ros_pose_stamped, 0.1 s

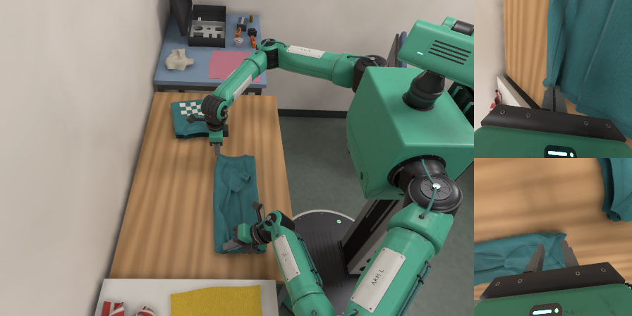R 584 -183 80, -7 0 -100, 0 -100 0, 36. L 543 200 27, 70 -1 -71, -71 0 -70, 2. Base. Camera 570 647 999, -5 -65 -76, -100 2 5
right_pose: {position: {x: 0.5838, y: -0.1830, z: 0.0797}, orientation: {x: -0.999, y: 0.000, z: 0.034, w: 0.001}}
right_gripper: {position: 0.0357}
left_pose: {position: {x: 0.5426, y: 0.2002, z: 0.0268}, orientation: {x: -0.654, y: 0.655, z: -0.271, w: 0.264}}
left_gripper: {position: 0.0025}
base: {forward: 0.0000, left: 0.0000, turn_left: 0.000}

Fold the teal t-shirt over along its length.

right_pose: {position: {x: 0.5838, y: -0.1832, z: 0.0797}, orientation: {x: -0.999, y: 0.000, z: 0.034, w: 0.001}}
left_pose: {position: {x: 0.5386, y: 0.2024, z: 0.0252}, orientation: {x: -0.654, y: 0.655, z: -0.271, w: 0.265}}
left_gripper: {position: 0.0175}
base: {forward: 0.0000, left: -0.0001, turn_left: 0.000}
